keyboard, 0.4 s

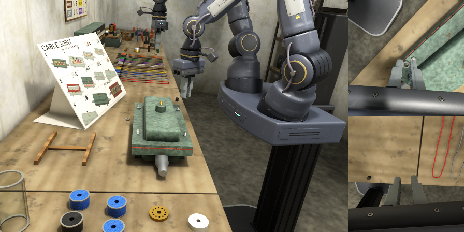R -62 208 1366, 0 100 0, -23 0 97, 18. L 68 293 924, 0 100 0, -70 0 -72, 12. Base. Camera 427, 4 38 92, 100 -9 0

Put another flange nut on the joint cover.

L> r7 s93 q33 l1 x5
